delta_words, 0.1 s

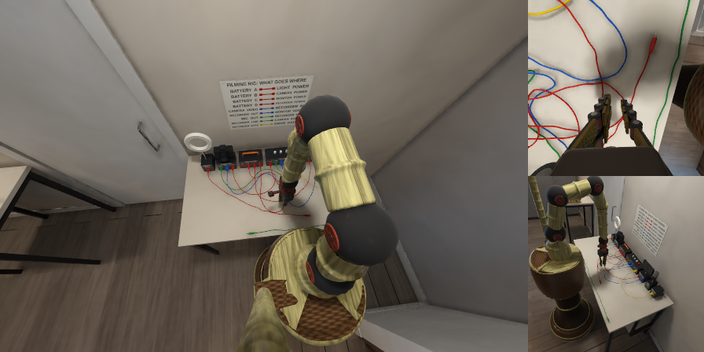R 115 963 358, 1 100 1, 28 0 -96, 20. Base. Head -6 61. Camera 1051, 0 88 48, 100 0 0

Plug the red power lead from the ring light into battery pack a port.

R right 53 near 22 cw 9 tipright 1
